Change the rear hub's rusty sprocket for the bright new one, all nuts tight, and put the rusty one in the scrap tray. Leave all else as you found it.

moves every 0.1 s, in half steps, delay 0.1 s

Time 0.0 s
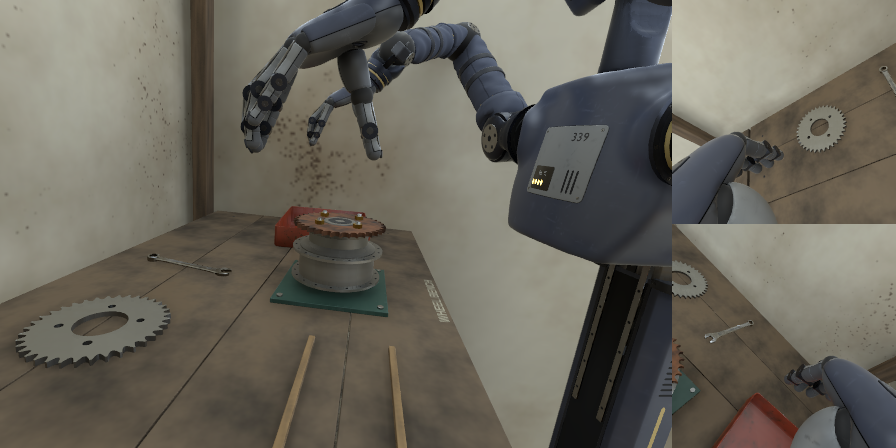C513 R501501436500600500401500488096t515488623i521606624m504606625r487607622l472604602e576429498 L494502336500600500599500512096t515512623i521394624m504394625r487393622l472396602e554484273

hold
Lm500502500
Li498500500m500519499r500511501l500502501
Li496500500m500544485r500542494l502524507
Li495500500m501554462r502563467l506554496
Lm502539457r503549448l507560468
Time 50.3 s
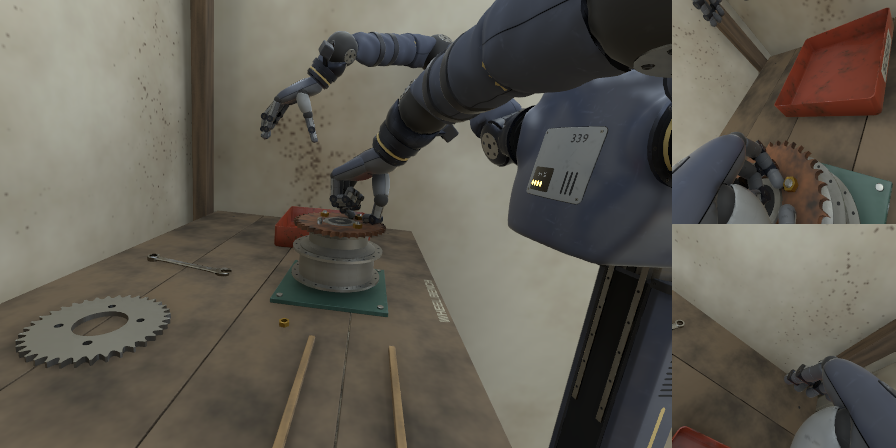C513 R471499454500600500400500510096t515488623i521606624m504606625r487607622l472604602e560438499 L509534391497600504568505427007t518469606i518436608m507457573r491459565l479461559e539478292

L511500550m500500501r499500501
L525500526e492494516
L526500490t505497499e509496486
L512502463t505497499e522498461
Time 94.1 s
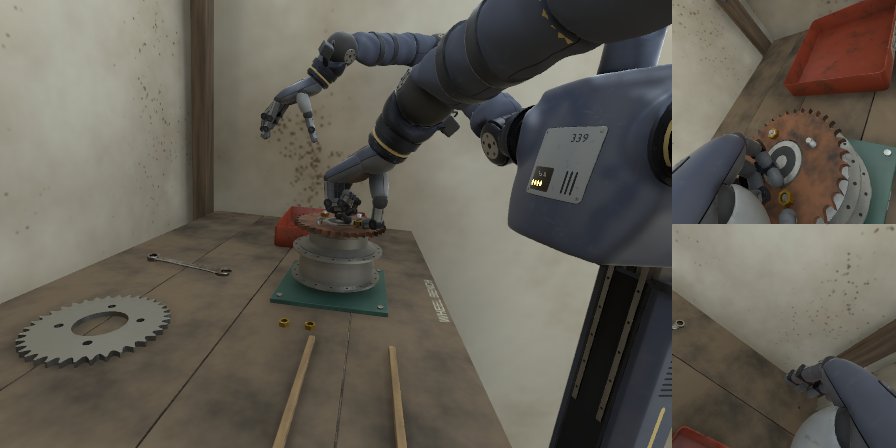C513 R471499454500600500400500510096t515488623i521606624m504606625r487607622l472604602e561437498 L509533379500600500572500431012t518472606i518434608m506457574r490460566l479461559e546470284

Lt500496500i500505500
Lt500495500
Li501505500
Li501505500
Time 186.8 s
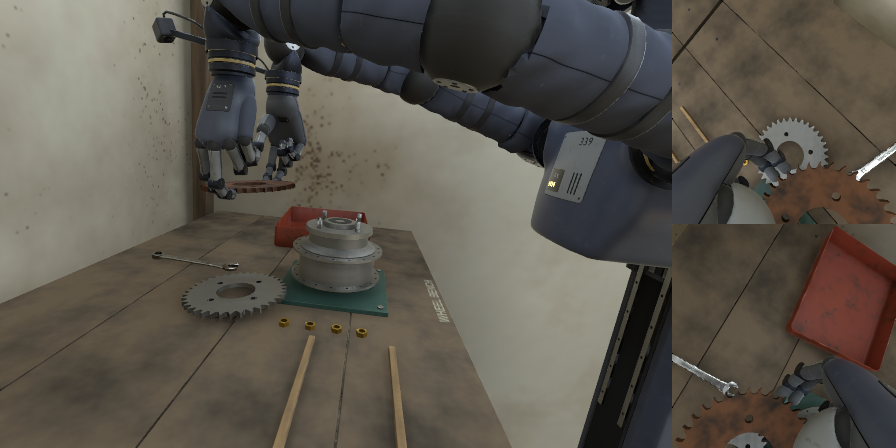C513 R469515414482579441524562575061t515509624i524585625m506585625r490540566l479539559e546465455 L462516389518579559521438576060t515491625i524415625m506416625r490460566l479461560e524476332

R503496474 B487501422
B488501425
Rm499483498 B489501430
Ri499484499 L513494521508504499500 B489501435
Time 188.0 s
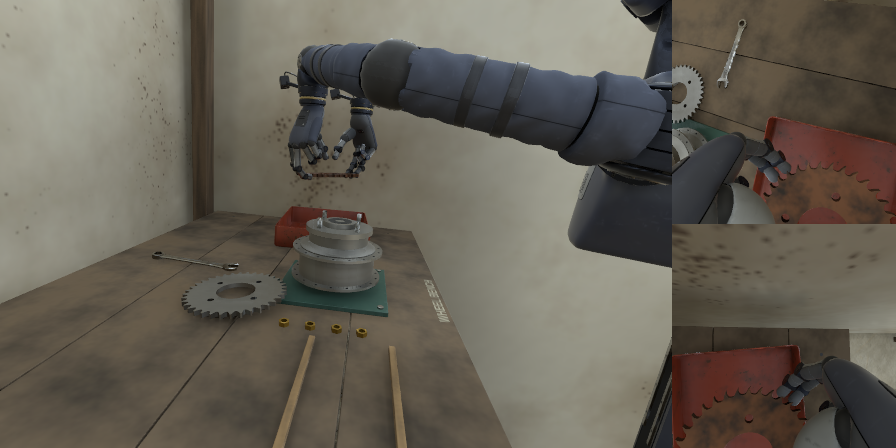C513 R504515478458579455554562558061t515509624i524585625m506585625r490540566l479539559e591465482 L487515458541579546552438559061t515491625i524415625m506415625r490460566l479461560e517476380

Lm500515499
L522494518
Ri498484498m499482497
Lm500516498
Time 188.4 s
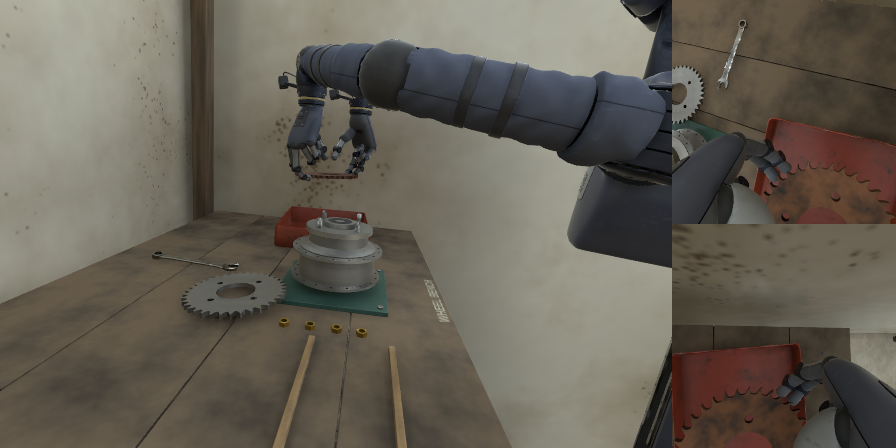C513 R504515477458579455554562558061t515509624i524585625m507585625r490540566l479539559e591465482 L487515457541579546552438559061t515491625i524415626m506415626r490460566l479461560e517476379

Li498519498
Ri499484499
hold
Lm500516497
R491498477 L522498521
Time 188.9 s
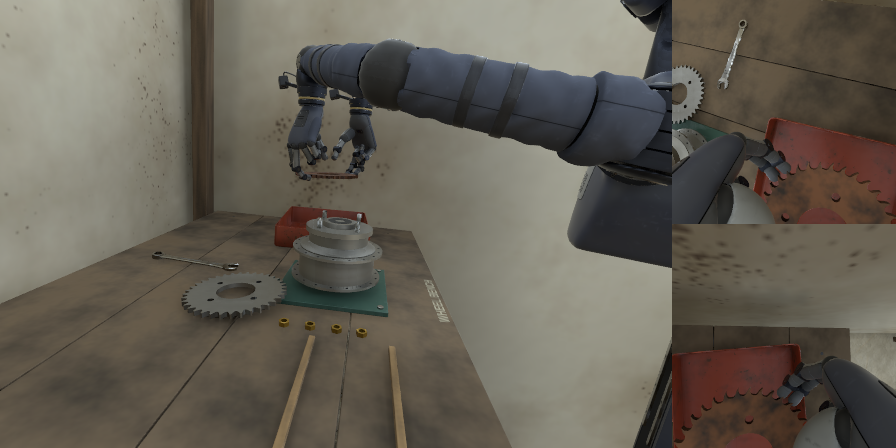C513 R504515477458579455554562558061t515509624i523584625m506585625r490540566l479539559e591465482 L486515457541579546552438559061t515491625i523415626m506415626r490460566l479461560e517476379

R492510475 L522508518
R490524474 L523522516i499518498
R490544474e499536517 L523542516
R490560474e499550523 L522560518
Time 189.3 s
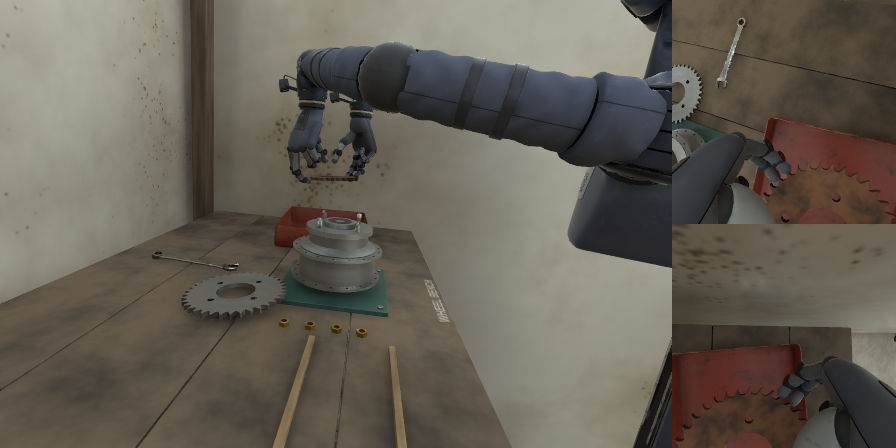C513 R504519477458579455554561558061t515509624i523585625m506585625r490540566l479539559e591468484 L487519457541579546552438559060t515491625i524416625m507416625r490460566l479461560e516479378

R491572477 L520570519m499515498
R491574477 L522574521
R491574477 L523574519
R489572475 L522572518
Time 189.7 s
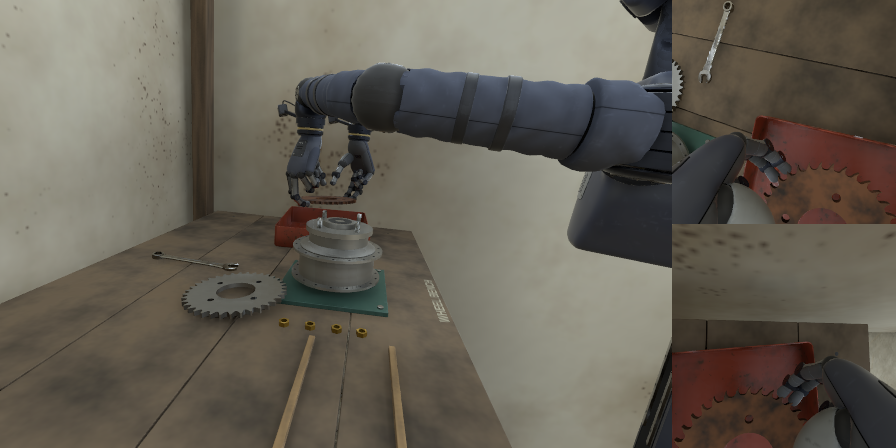C513 R504536477459579455554561558061t515509624i523585625m506585625r490540566l479539559e591478488 L487536457541579546552438559060t515491625i524416625m506416625r490460566l479461560e515488376

R489566475 L520566519m500514498
R489558475 L520556519i499517498
R489542475e495518493 L520540519e499518507
R489526475e496512492 L522528518
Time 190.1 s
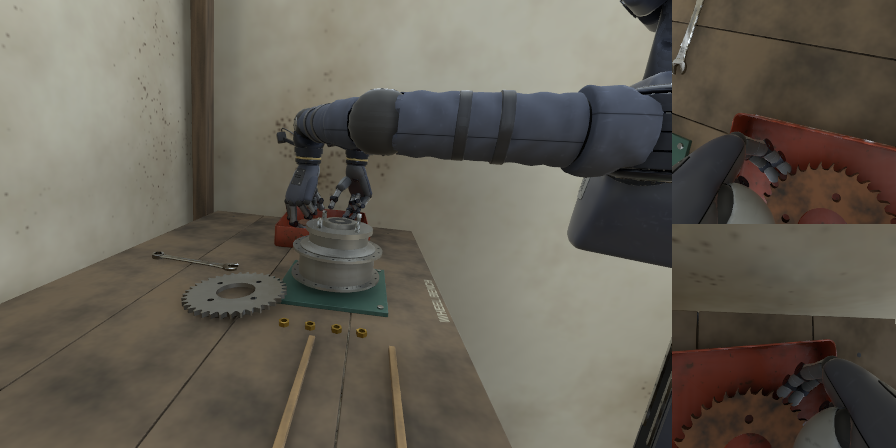C513 R504551477458579455554562558061t515509624i523584625m506585625r490540566l479539559e590484488 L487551457542579546552438559060t515491625i524416625m506416625r490460566l479461560e515494376

R489512475 L522514521
R489506475 L522506521
R489506475 L522504521i499516499m499513498
Ri499487500 Li499515499
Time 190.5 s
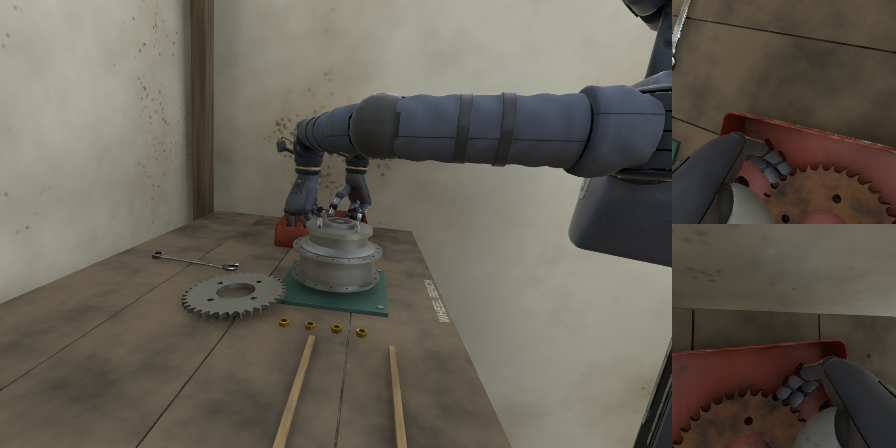C513 R504553477458579455554561558059t515509624i523582625m506583625r490540566l479539559e590485488 L487553456541579546553439559059t515491625i524417625m506417625r490460566l479461560e515494376

Rm500486498
Ri500489500 Lm500512499
Ri500490500m500487498 Li499514500m500511499
R489504475m499488498 L519504518
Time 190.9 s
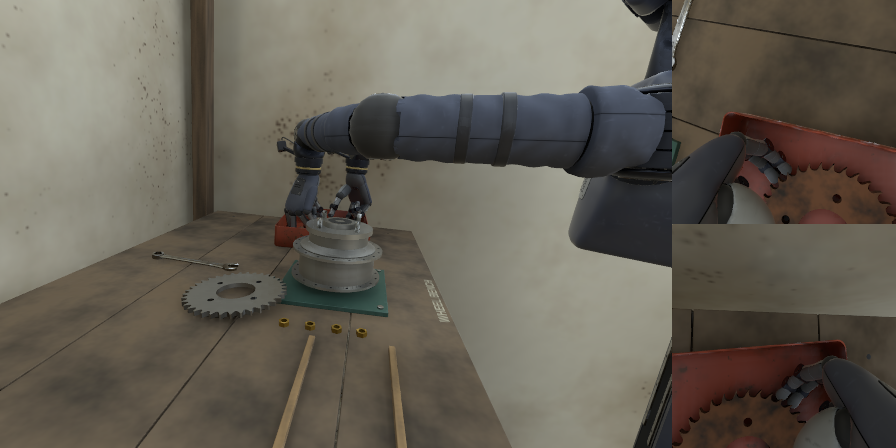C513 R505553477458579455554561558058t515509624i524581625m507582625r490540566l479539559e590485488 L487553456541579546553439559059t515491625i524417625m506417625r490460566l479461560e515494376

R491504480i499491500 L516504516i498513500
R496504486m499489499 L511504512
R500502490493498505500i499493500 L508502506m500509499
R502496491m500491499 L505496504i499510499
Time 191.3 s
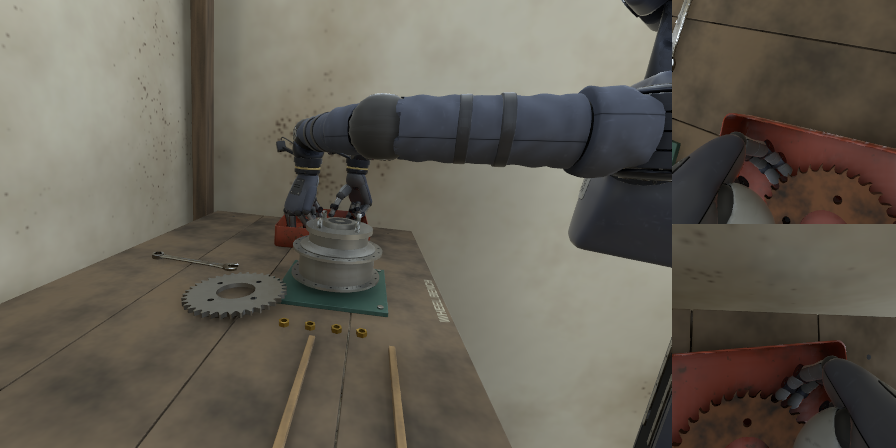C513 R505553478458578454553562558055t515509624i524579626m506579625r490540566l479539559e591485490 L486553456542578546553438558056t515491625i523420626m506420625r490460566l479461560e515495375

R502486494i500496500m500493499 L506484502i499508499m500506499
R501466496i500498500m500495499 L504464501i500507499m500504499
R501444496m500497499 L504446501i500505499m500503499
R503426497i500499499 L504426501i500504500m500502499
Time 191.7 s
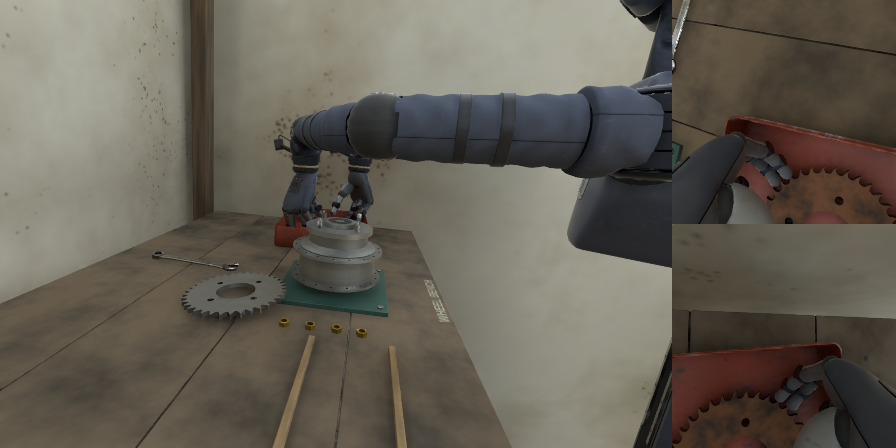C513 R506549478457577453552564557055t515509624i524580626m506579626r490540566l479539559e593482492 L486549455543577547552437557054t515491625i523422625m506421625r490460566l479461560e514493374

R504414498i500500499m500498499e507450498 L503412500i500502500m500501499
R503408500i500502499m500500499e507452495 L500408500i500495500m500498500
R503410503i500505500m500506500e505458494 L497410497i501492500m500494501
R502416504m500507501e505460491 L497416497i501493500m500494501
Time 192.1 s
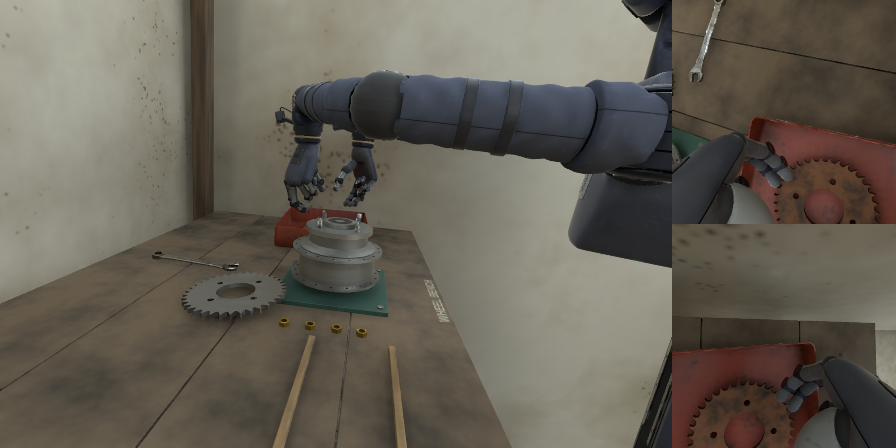C513 R506530477457577453552564557055t515509624i524580625m506578624r490540566l479539559e594472491 L486530455543577548552436556055t515491625i523421625m506420625r490460566l479461560e515484375

R502424504i500503500 L498424499i500496500
R502442501 L498442499i500498500
R503464500i500501500 L500464497
R500482500 L500484500
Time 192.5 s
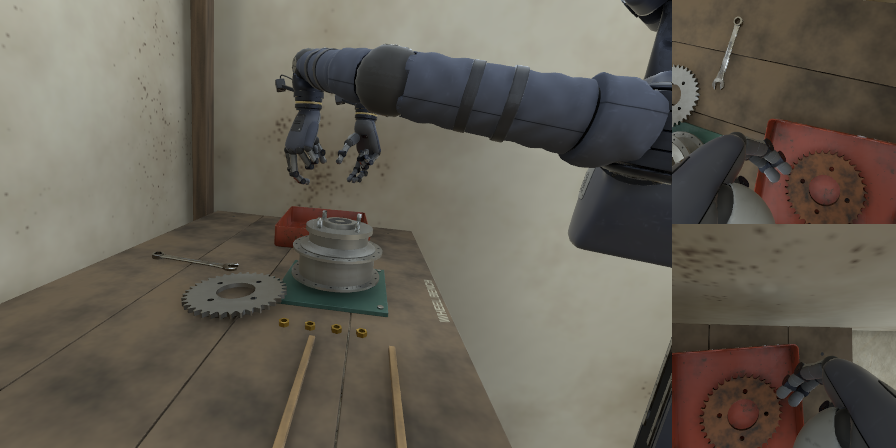C513 R507516478457577452552564557060t515509624i524584625m506584625r490540566l479539559e595466489 L486516455543577547552436556060t515491625i524416625m506416625r490460566l479461560e516478377

hold
L500500500
hold
hold
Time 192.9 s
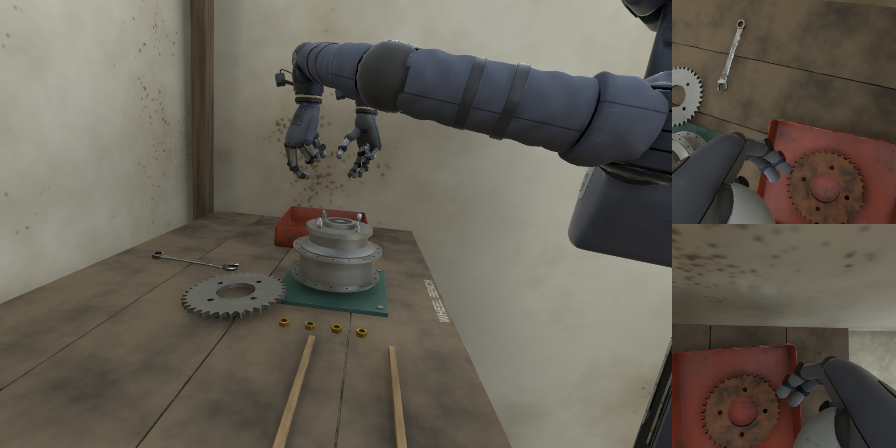C513 R507514478457577452552564557061t515509624i524585625m506584625r490540566l479539559e594466489 L486514455543577547552436556060t515491625i524416625m506416625r490460566l479461560e516477377

hold
B500500503
B502500512
B504500524
L497500497 B505500536
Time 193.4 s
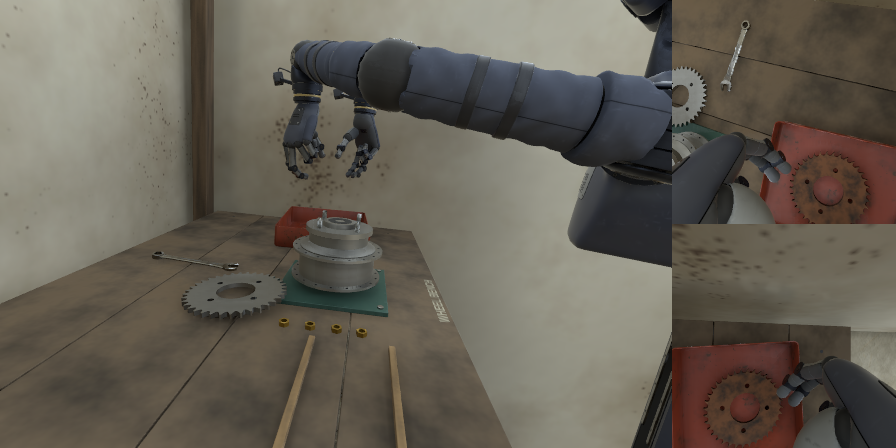C513 R503514474458576451549565558061t515509624i524585625m506584625r490540566l479539559e590466488 L483514450541577549550436558060t515491625i524416625m506416625r490460566l479461560e516477373

R495502496 B506500547
R497500495 L498500496 B508500556
B509501564
L500500497 B510501570
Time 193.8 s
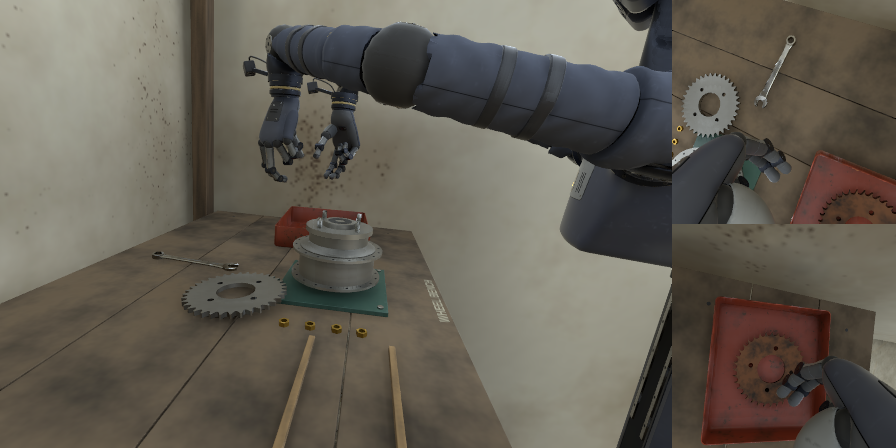C513 R488515451467576445539564566061t515509624i524585625m506584625r490540566l479539559e572466479 L472514424533577555540436566060t515491625i524416625m506416625r490460566l479461560e517477354

B510501573
B510501575
R501498498 B511501576
B511501575
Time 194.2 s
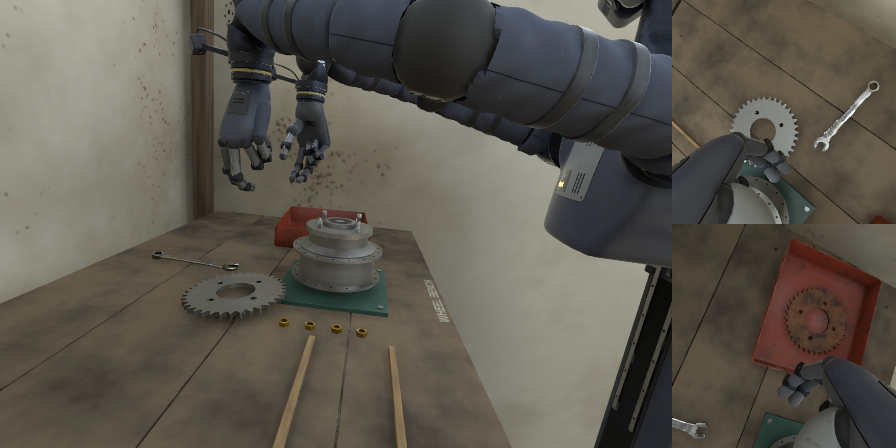C513 R474515416481577439523564573061t515509624i524585625m506584625r490540566l479539559e549466463 L464514386519577561524436573060t515491625i524416625m506416625r490460566l479461560e525477328

B510501571
B509501566
B508501559
B507501550
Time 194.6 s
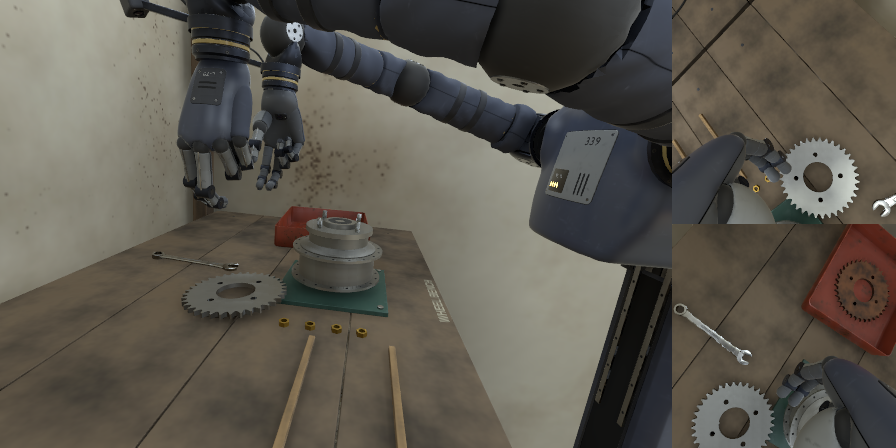C513 R468515383494577436508564576061t515509624i524585625m506584625r490540566l479539559e532466444 L465515352507577564508436576060t515491625i524416625m506416625r490460566l479461560e536477308

R502500504 B506500540
B504500530
L499500504 B502500519
R502498504 L501498506
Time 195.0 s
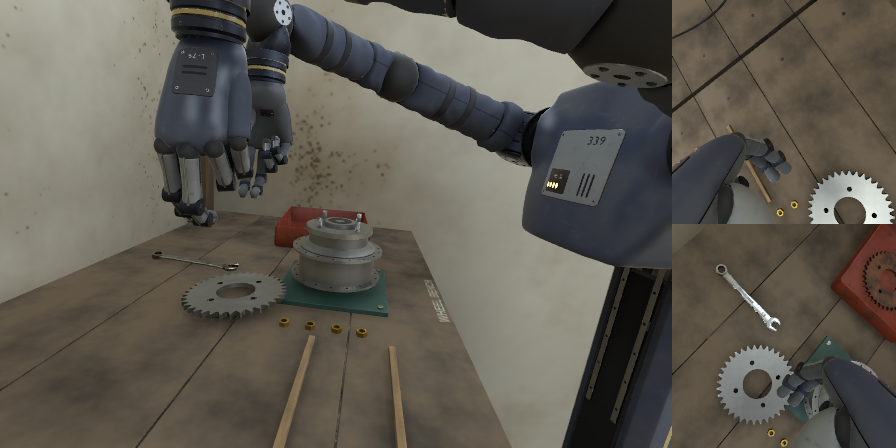C513 R468515367500577436500564577061t515509624i524585625m506584625r490540566l479539559e525466435 L467515336500576564501436576060t515491625i524416625m506416625r490460566l479461560e543477299

hold
hold
R499500502
hold
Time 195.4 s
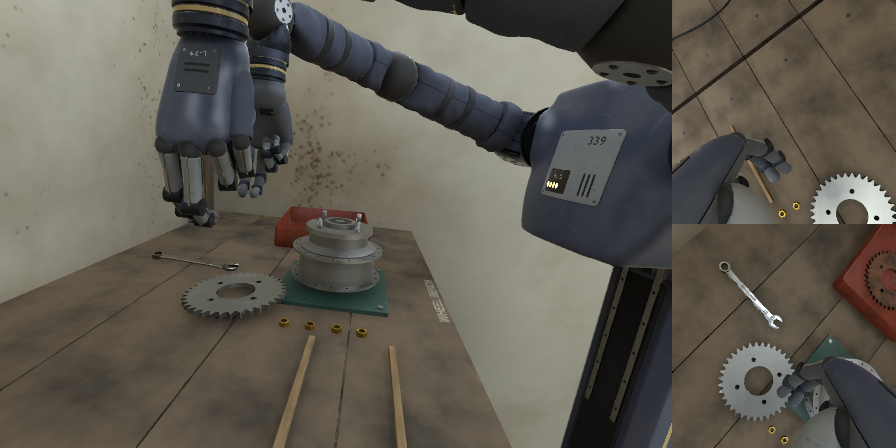C513 R468515368500577436500564577061t515509624i524585625m506584625r490540566l479539559e525466435 L468514337500577564501436577060t515491625i524416625m506416625r490460566l479461560e543477299

hold
hold
R500500503 L500500503
R496500517 L496500515
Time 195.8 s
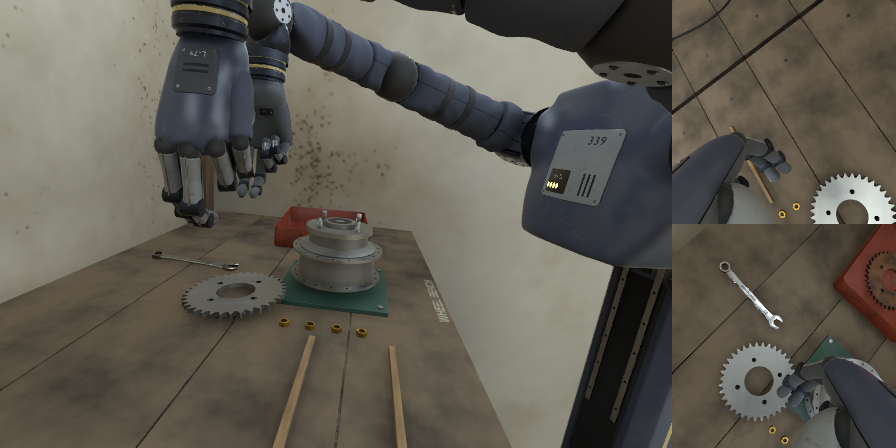C513 R468515368500577436500564577061t515509624i524585625m506584625r490540566l479539559e525466435 L468514337500577564501436577060t515491625i524416625m506416625r490460566l479461560e543477300

R491504536 L490504531
R486508561500502500500 L484508551500502500500
R482516578500504500500 L479514566500504500500
R487532572 L482532560
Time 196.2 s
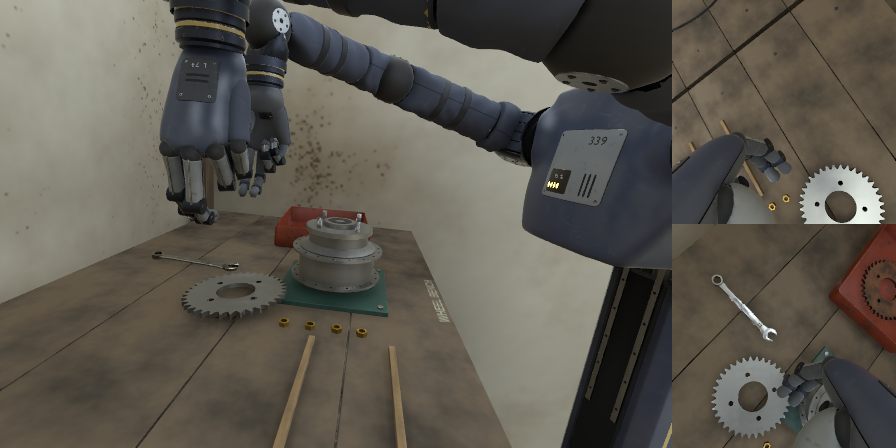C513 R465517380499577436501564577061t515509624i524585625m506584625r490540566l479539559e524467446 L464516347502576564502436576060t515491625i524416625m506416625r490460566l479461560e539478308

R494548552e497514547 L491550542
R502564523e497520532 L500566518
R507570504e495528519 L506570502
R508558499e495526512 L508558496
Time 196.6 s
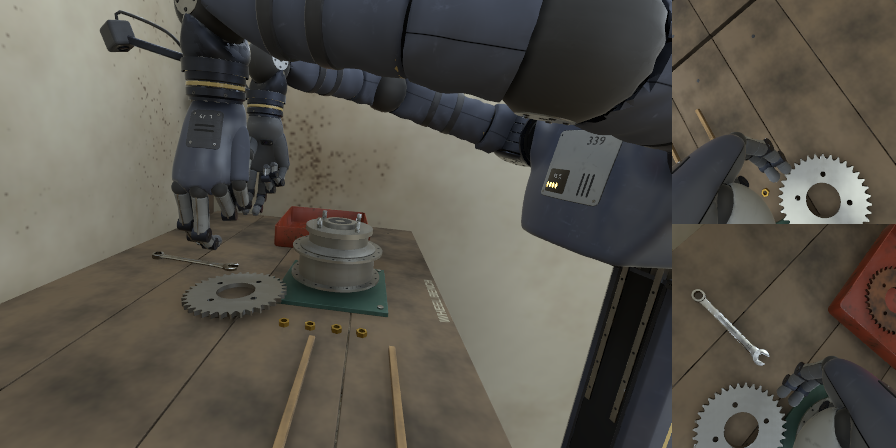C513 R465530387499577436501564577061t515509624i524585625m506584625r490540566l479539559e523472454 L464530353502577564502436577060t515491625i524416625m506416625r490460566l479461560e538485310

R507538501e496516505 L507538498
R504518501e499506502 L504518501
hold
R500500500
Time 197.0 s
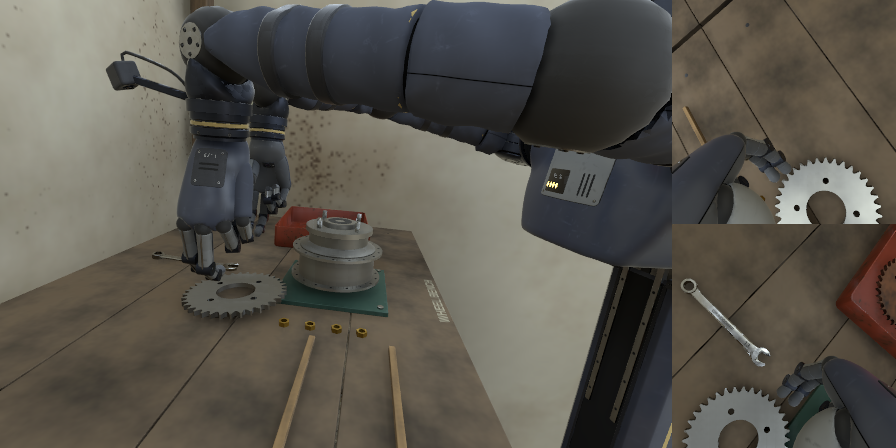C513 R465535387498577436502564577061t515509624i524585625m506584625r490540566l479539559e523474454 L465535353501577564502436577060t515491625i524416625m506416625r490460566l479461560e538488308

hold
R500502500 L500500500
R500510500500500497500 L500510500498500499500
R501522498 L500522500500500497500
R500540497499500494500 L498540499501500493500
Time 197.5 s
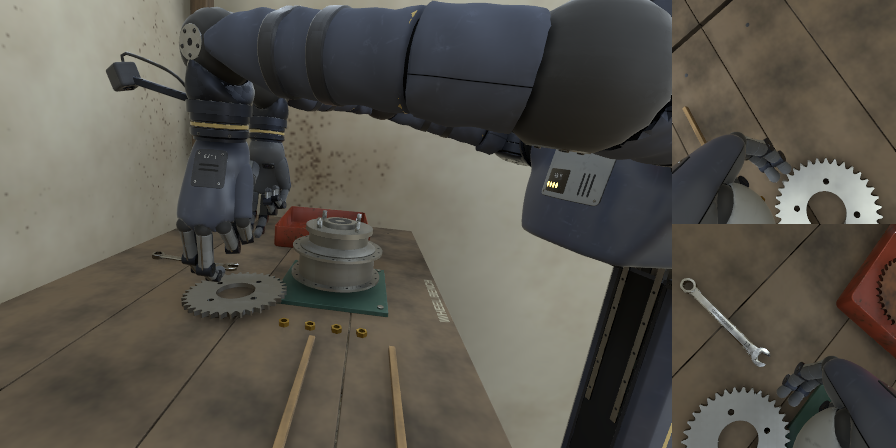C513 R465537387499577436502564577061t515509624i524585625m506584625r490540566l479539559e523476454 L465536353502577564502436577060t515491625i524416625m506416625r490460566l479461560e538489309

R500554497499500492500 L500554497500500490500
R500560497498500490500 L501560498499500492500
R500554497499500492500 L500554500498500493500
R501538496 L500540503
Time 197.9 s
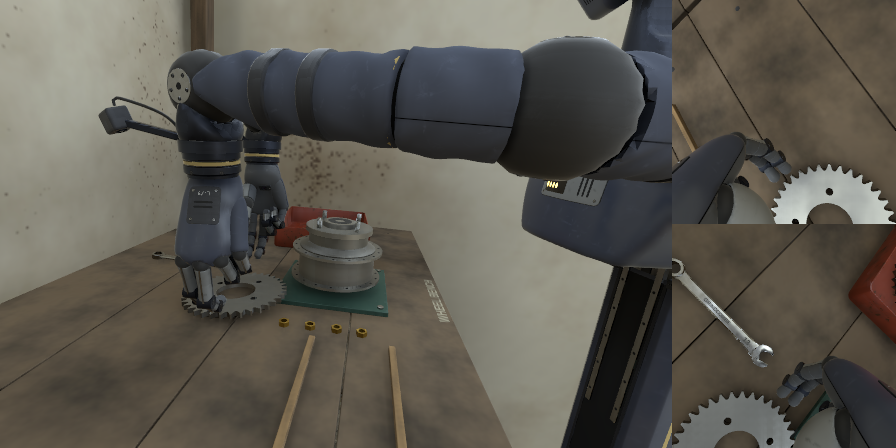C513 R465548387504576435506565576061t515509624i524585625m506584625r490540566l479539559e521484451 L465548352507577564498436577060t515491625i524416625m506416625r490460566l479461560e537495313

R502524494 L502526507
R502514491 L502512507500500500500
R500506487 L501506511
R500502484 L500502516
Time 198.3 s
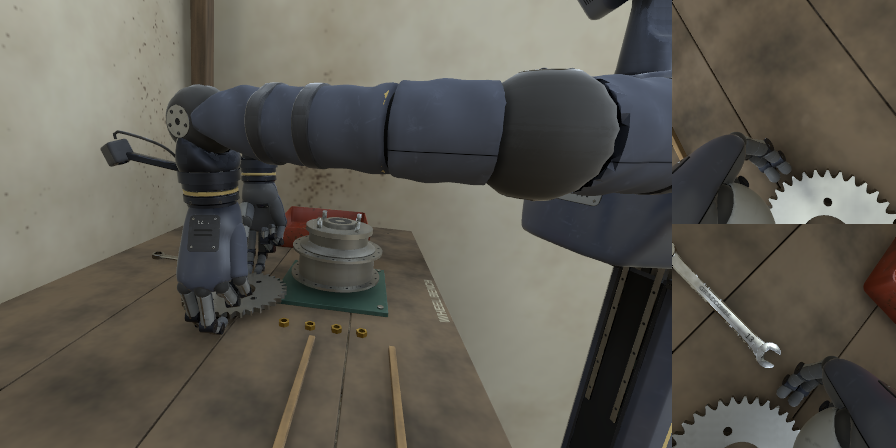C513 R466553385505576435507564576060t515509624i524584625m506584625r490540566l479539559e521486448 L465553354508577564497436577060t515491625i524416625m506416625r490460566l479461560e536497315

R498502483 L500502518e497494510
R498502483 L500502518
R501504483i500501501 L500502518
R501504483498500499500 L499502520m500503500
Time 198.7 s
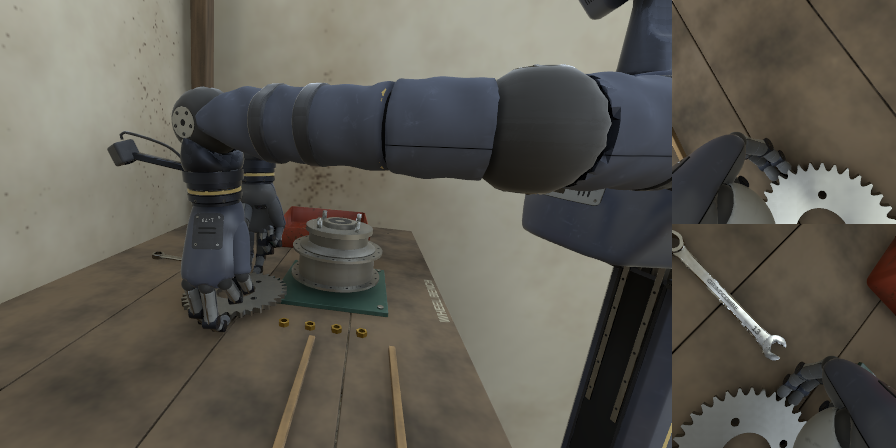C513 R465553383505577436507564577062t515509624i524586625m506586625r490540566l479539559e521486445 L465553356507577563497437578063t515491625i524414625m506412625r490460566l479461560e536496316

R500504482i500498501 L499502520m500505500
R498502483m501497500 L499500517i500504501
R498496483i500495501m501495500 L499494514i500505501m500508500
R497486485m500494499e502490494 L495484512i500507501m500510500
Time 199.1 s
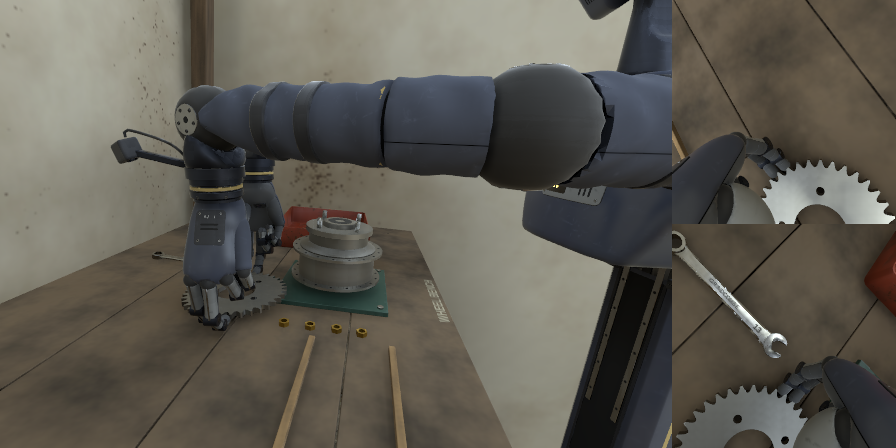C513 R465552382505578437508563578066t515509624i523590625m506589626r490540566l479539559e521486443 L465552356508578562496438578066t515491625i524411625m506409625r490460566l479461560e536495317

R497474485i500492500m500492499e504484495 L495472512m500511500
R500454487i500489500m500490499e504476498 L500454513504502501500i499510500m500513499
R505438488495500503500i500487500m500489499 L504438514505502504500i499511500m500514499
R507426488495500506500i499486500m499488499 L504426514505502507500i499512500m499515499
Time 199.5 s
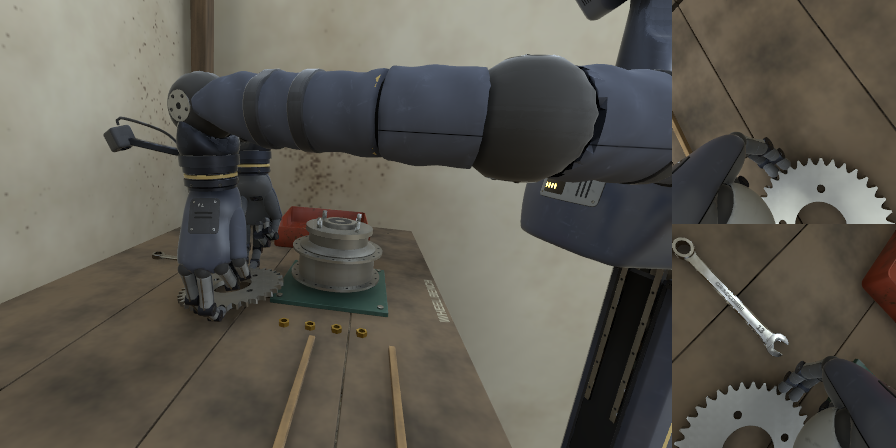C513 R464546381505577437508563577067t515509624i524591625m507590625r490540566l479539559e521481444 L464546356508578563497438578066t515491625i524411626m507409626r490460566l479461560e536491317

R507420488496498507500i499485500m499487499 L506422515505502507500m499515499
R506414487496498507500i499485499m499487499 L506416515504502508500i499512499m499516498
R507414485495498509500i499484499m499486499e509454505 L507414516504502508500i499512499m500516498e506456487
R511416486495500509500i499484499e512450507 L509416518505502509500m500516498e506456489
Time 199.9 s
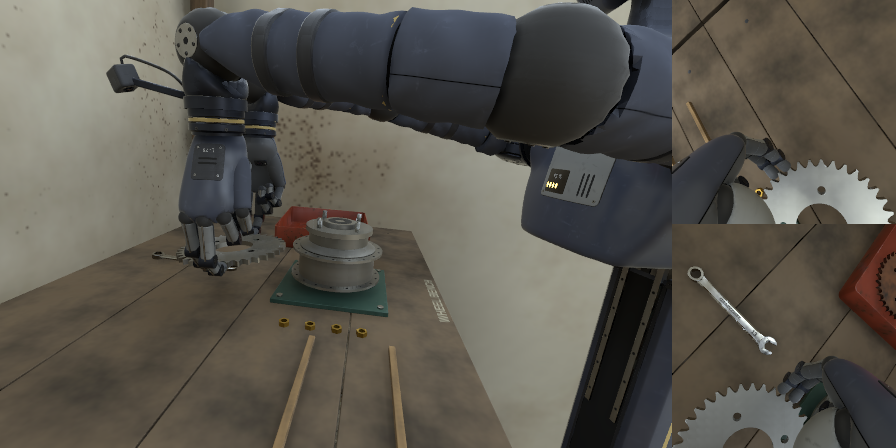C513 R464530382501578437505563578064t515509624i524588625m507588625r490540566l479539559e523472446 L464530356503578562500438578063t515491625i524413625m506412625r490460566l479461560e537483313

R517422488496500507500i499484499m499486499 L515424523506504508500i499512500m500516498e506466489
R534438497496502507500 L529442531506506505500m500517498e510476482
R550458505495504506500i498484500 L544460541505508504500
R568480515493506502500m500487499 L560478550506512502500
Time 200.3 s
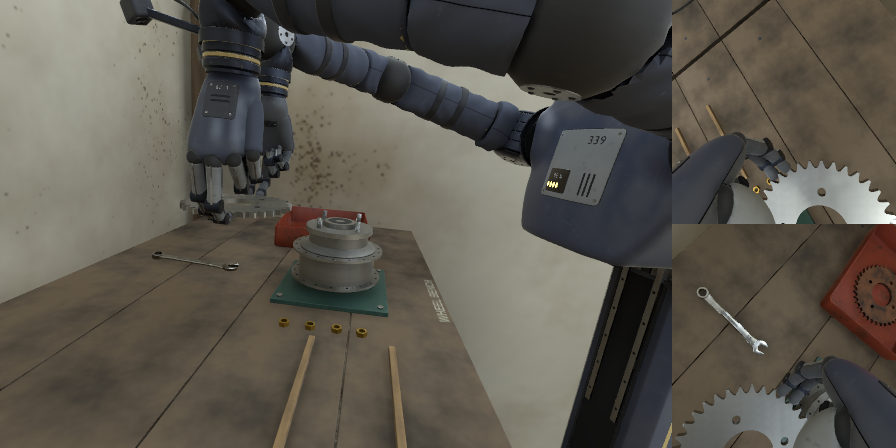C513 R469516384495578438503562578063t515509624i524587625m506586625r490540566l479539559e526463454 L468517357501578563504437578062t515491625i524414625m506413625r490460566l479461560e539477309

R582492520494508501500i499484499 L572490557506514502500i499512499m500517497
R587496523494510501500i499483499m500487498 L577500561506514499500m500518497
R587496523494510501500 L578500559506514499500
R586498521494510501500e529482560 L578500559506514499500i499512500e507500485
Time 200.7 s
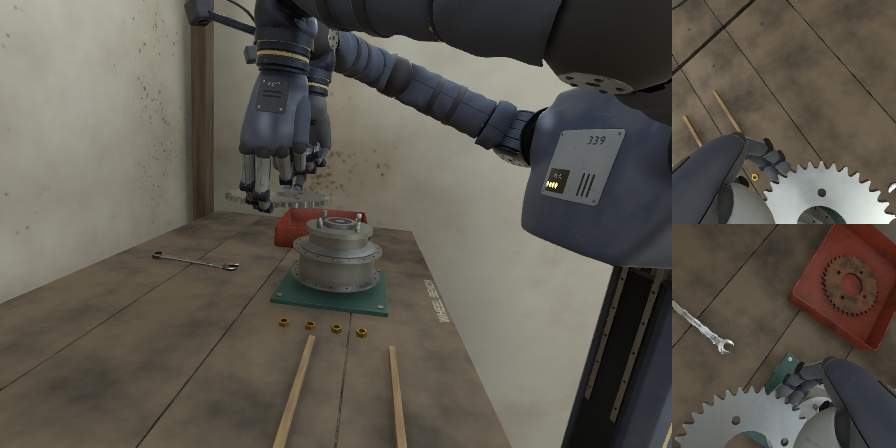C513 R487516393489578439509562578062t515509624i524586625m507585625r490540566l479539559e531459470 L484516366506578562511438577061t515491625i524415625m507414625r490460566l479461560e541478302

R584498520494508501500i499483499e532476552 L577500558506514499500
R577500517494508501500m499487499e543444533 L571502556506514499500
R562502512494506501500i498482499e556414510 L560506550506512499500m499518498
R542504503493504499500e547430497 L544506538507510498500
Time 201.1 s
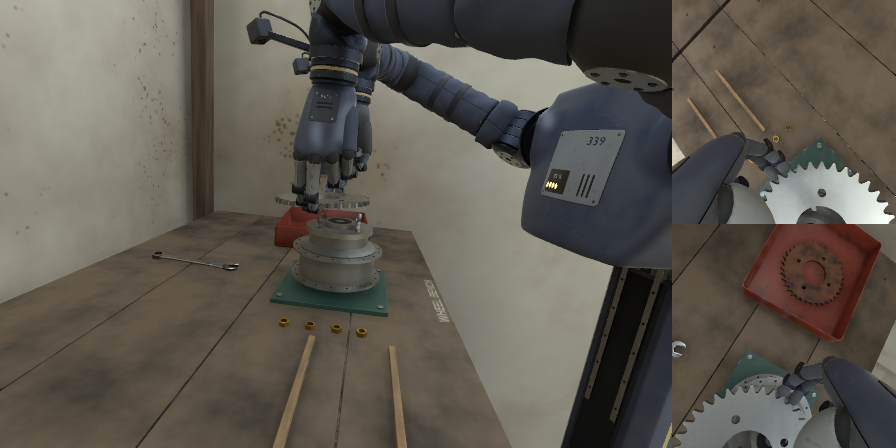C513 R502517399485578440514562577062t515509624i524586625m506585625r490540566l479539559e541447478 L496517374510579561517438577061t515491625i524415625m507414625r490460566l479461560e542478300

R521502494e525462495 L528506528m499519497
R505500488494500501500i499481499
Rm500486498
Li500513499m500519497
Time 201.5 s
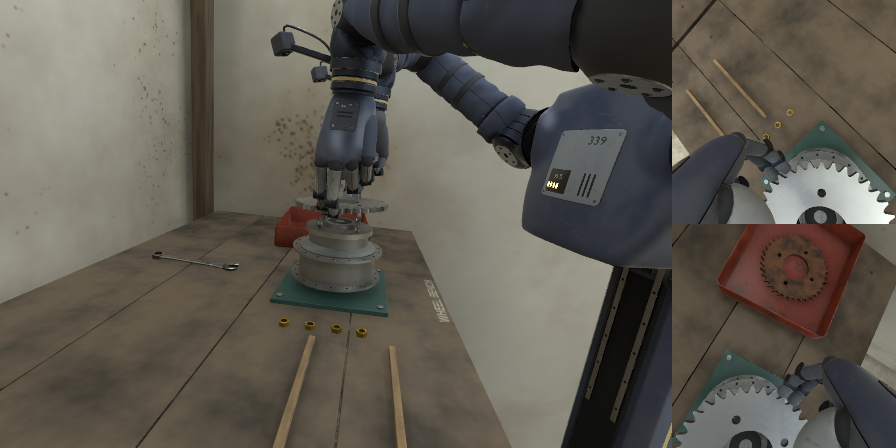C513 R506519401485579440516562577062t515509624i523586626m506585625r490540566l479539559e544442478 L500518375512578561518438576061t515491625i523415625m506414625r490460566l479461560e542479299

Ri499481498
R501494483i499480498 Lm500519497
R501496483493500505500e505490491 L509500518507502501500m500519497
R501498480495500506500e510478482 L509502518507504504500
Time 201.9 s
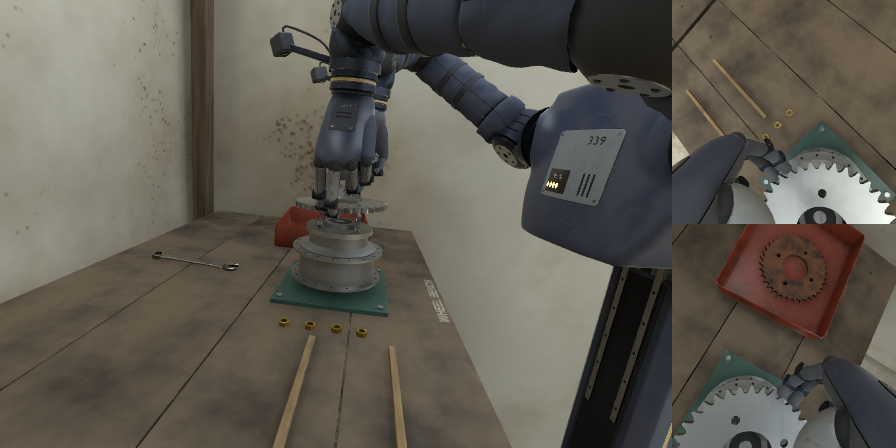C513 R506519401485579440516562577061t515509624i524585625m506584625r490540566l479539559e545441477 L500518375512578561518438576061t515491625i524416625m506415625r490460566l479461560e543479299

R503500477496500507500e514468470 L510506516509504505500
R505502475497500510500e519460461 L513508513511504506500
R502502478497500510500e518464463 L511508515511504506500
R501502480496500507500m500488499e511474470 L510508516
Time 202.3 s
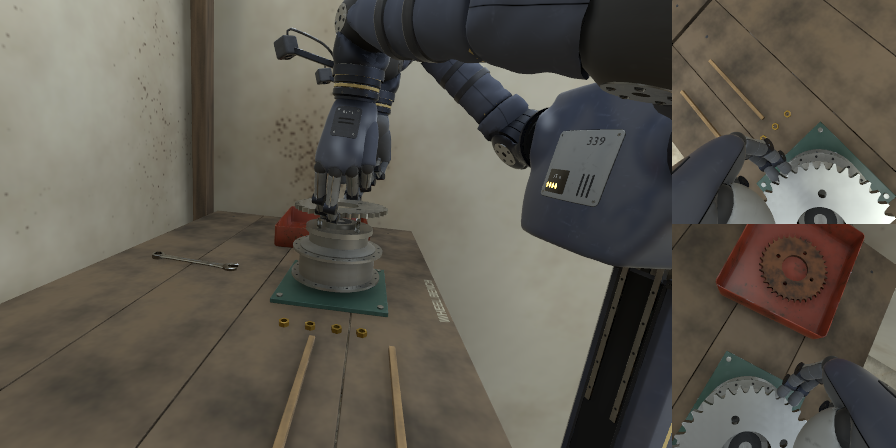C513 R507521400480579442514561578061t515509624i524585625m506584625r490540566l479539559e548434471 L501520374509577563522437574060t515491625i524416625m507415625r490460566l479461560e544481296

R498504483e505488478 L509510520509502502500m499519497
R497508485i499480498e500496487 L506510521i499511500
R497508482e498500490 L508510519
R497506482m499488498e496500489 L509510518506504499500
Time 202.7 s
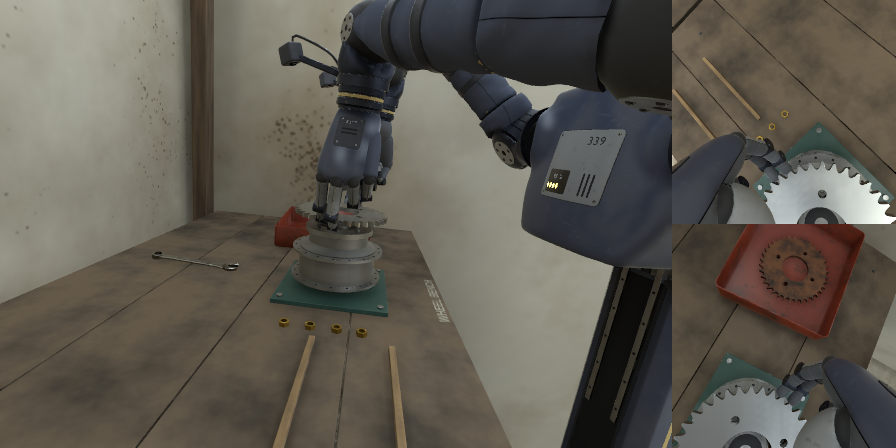C513 R507523401479579443514560579061t515509624i524585625m507584625r490540566l479539559e549432467 L501523374508577564523436574060t515491625i524416625m506415625r490460566l479461560e544482295

R498506480e496500489 L508510519m500520497
R498506483e496500489 L508510519
R498508483i498480497e496500492 L508510519
R497506482e496500492 L508508519
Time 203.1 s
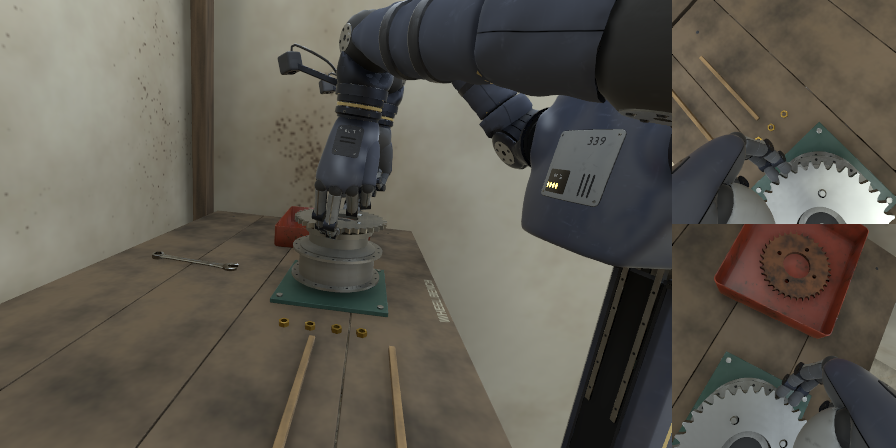C513 R507525400479580443514560579060t515509624i524585625m506584625r490540566l479539559e549432466 L501526374508577564523436574060t515491625i524416626m506415625r490460566l479461560e544484295

R497504482m499490499e496500492 L509506520i499511499
R498500483i498481498 L509502520
hold
Rm500491499
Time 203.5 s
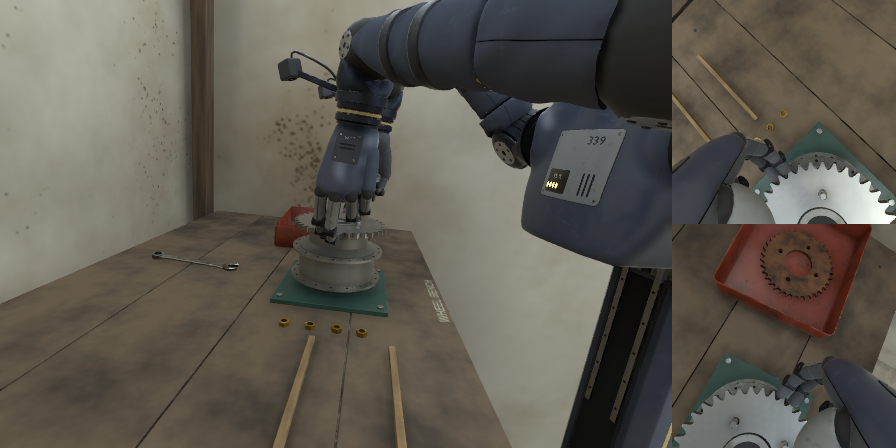C513 R507527400479580443514560579060t515509624i523584625m506583625r490540566l479539559e549432465 L501527374508577564523437574060t515491625i524416625m507416625r490460566l479461560e544484294

Lm499519497
Li499510500
Rm500492499
R499496486i499481499 L507498516i499509500
R500496490m500492500 L505500512m500518497
R503496500i499482499 L505500504i499509499
R505494507m499494500 L504496495
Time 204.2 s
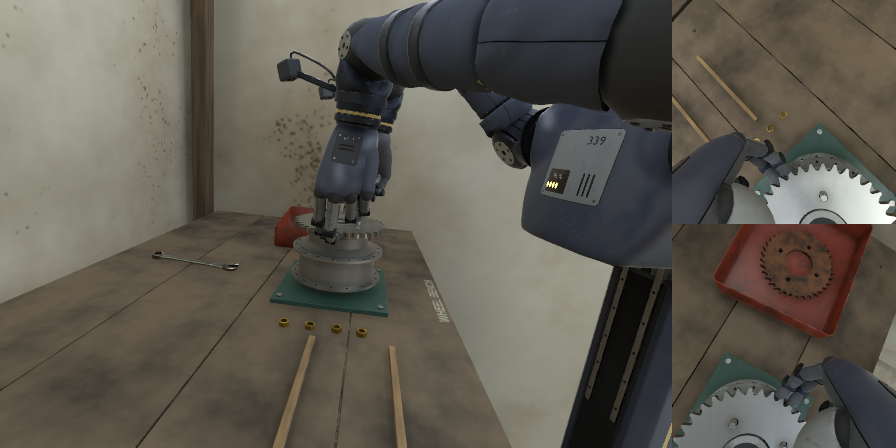C513 R508527401479579442514561578057t515509624i524581626m507581625r490540566l479539559e549432466 L501527373509576564523436573057t515491625i523419626m506419625r490460566l479461560e545485294

R507486511 L502488491i500506499m499514497
R507476514i498490498m500499500 L500478490i500502500m499510498
R507466511i499501500m500505500 L500464490i500498500m500506498
R502458507i501514501m501507500 L501456493i501493501m500502499
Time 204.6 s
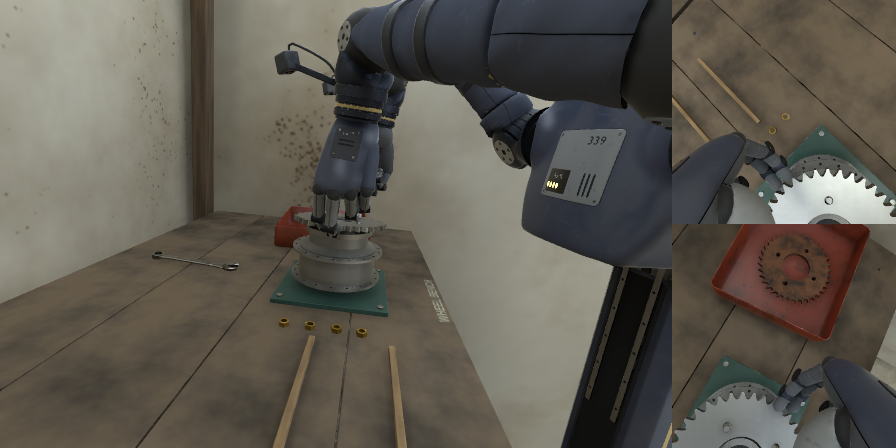C513 R509521404479578441513562577051t515509624i522571625m506580625r490540566l479539559e552431471 L501522371509575566524434572049t515491625i523423625m506430623r490460566l479461560e546483292

R500462503i502515501m500506500 L500462497i501493501m500491502
R500474500 L500474500i501495500m500487502
R500486500i500505500 L500486500i500497500m501489502
R500496500i500502500m500501500
